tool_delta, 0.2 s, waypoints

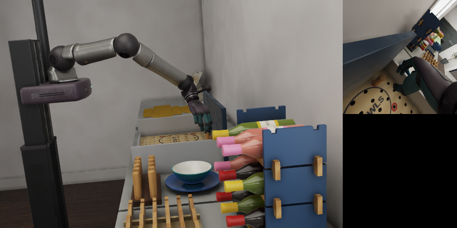R 117 388 1571, 4 100 -3, 39 -4 -92, 32, tips 15 23 125, 24 70 126, 6 71 125, -10 40 65, -22 40 58. Base. Camera 556, -2 19 98, 100 8 0

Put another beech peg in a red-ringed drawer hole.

R439515498499500483502t500499500i500501500m500501500r500500501l500499501 B500500500
